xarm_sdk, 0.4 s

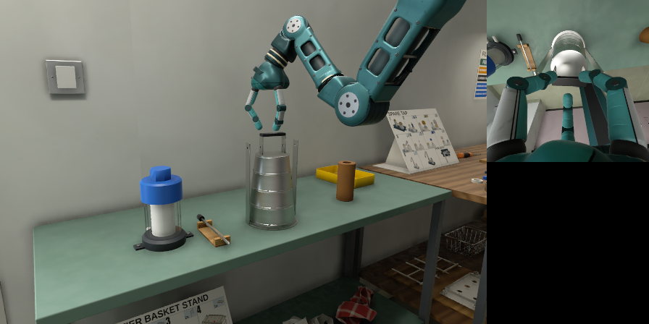R 466 -160 270, -3 2 -100, -95 -32 2, 42, tips 0 -29 153, 25 15 153, -26 15 152. Base. Camera 162 677 363, 41 -89 -22, -91 -42 0
arm.set_servo_cartesian([466.5, -160.2, 270.3, 178.9, 1.8, -71.4])
arm.set_gripper_position(244)
arm.move_thumb(0.0, -29.1, 152.6)
arm.move_index(25.4, 14.7, 152.6)
arm.move_middle(-26.1, 15.0, 152.2)
base.move(0.0, 0.0, 0.0)

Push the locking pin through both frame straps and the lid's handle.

arm.set_servo_cartesian([501.7, -140.1, 297.7, 182.9, 2.8, -58.0])
arm.set_gripper_position(194)
arm.move_thumb(0.0, -25.4, 152.5)
arm.move_index(22.3, 12.5, 152.5)
arm.move_middle(-22.8, 12.8, 152.2)
